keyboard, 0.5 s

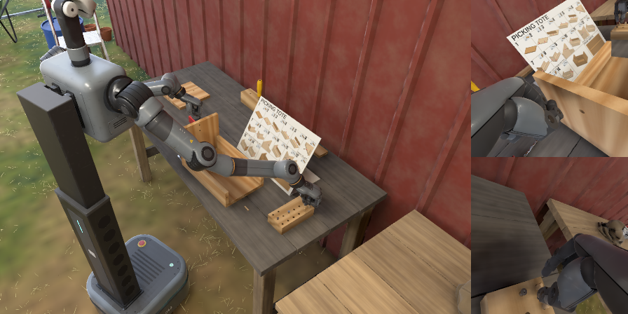R 295 1191 1073, 4 100 0, 97 -4 -22, 7, tips 17 30 124, 25 63 125, 6 44 75, -13 40 67. L -211 1079 1529, 4 97 -24, -99 0 -16, 0, tips 37 -63 102, 25 -43 65, 6 -40 65, -13 -37 60. Base. Camera 2048, -1 66 76, 100 1 0

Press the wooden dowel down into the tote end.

R> a1 f12 x1 thumb 0 2 0 index 0 -2 0
